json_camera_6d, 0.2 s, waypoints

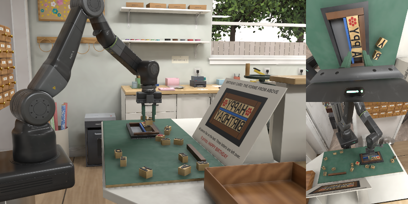R -20 74 1303, -1 99 16, 99 -2 15, 33. Camera 355, 0 -99 -16
{"arm": {"position": [-0.020, 0.074, 1.303], "rotation": [-0.150, -0.155, 0.977, 0.989, -0.017, 0.149], "gripper": 0.033}}

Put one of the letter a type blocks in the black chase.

{"arm": {"position": [-0.022, 0.076, 1.302], "rotation": [-0.178, -0.152, 0.972, 0.984, -0.022, 0.177], "gripper": 0.025}}
